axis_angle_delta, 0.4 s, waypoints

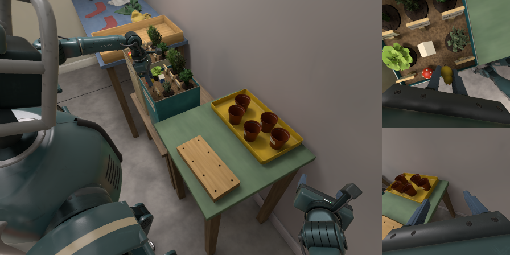R 556 -342 204, 81 30 -50, 34 -94 -2, 82. L 482 459 141, 13 -11 -99, -64 -76 0, 25. Base. Camera 136 -352 770, 37 54 -75, 79 -61 -5

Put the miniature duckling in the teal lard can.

right position: 0.0 0.0 0.0
left position: 0.0 0.0 -1.0; rotation: -0.33 0.78 0.53 0.2; gripper: 1.9
base: 0.0 0.0 0.0
